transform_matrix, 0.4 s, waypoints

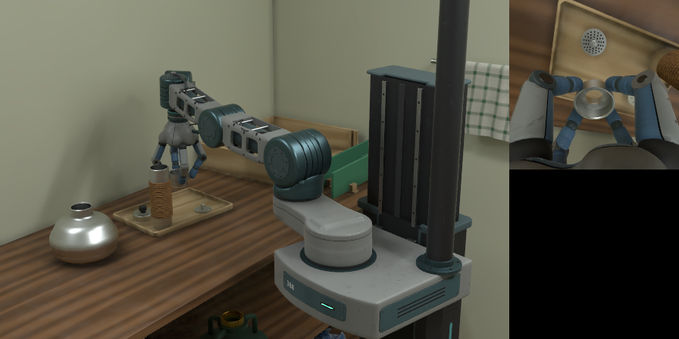R 4 -705 105, 2 -5 -100, 94 -33 4, 53, tips 0 -36 156, 36 0 157, 0 36 157, -36 0 157. Base. Camera 1055 1039 813, -57 -75 -33, -79 61 -2
matrix: 0.336 0.942 0.021 0.004 0.941 -0.335 -0.049 -0.705 -0.039 0.037 -0.999 0.105; gripper: 0.053; thumb: 0.000 -0.036 0.156; index: 0.036 0.000 0.157; middle: 0.000 0.036 0.157; ring: -0.036 0.000 0.157
base: 0.000 0.000 0.000

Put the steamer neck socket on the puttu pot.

matrix: 0.336 0.942 0.021 0.004 0.941 -0.335 -0.049 -0.704 -0.039 0.036 -0.999 0.150; gripper: 0.038; thumb: 0.000 -0.025 0.153; index: 0.019 0.000 0.151; middle: 0.000 0.018 0.150; ring: -0.019 0.000 0.151
base: 0.000 0.000 0.001
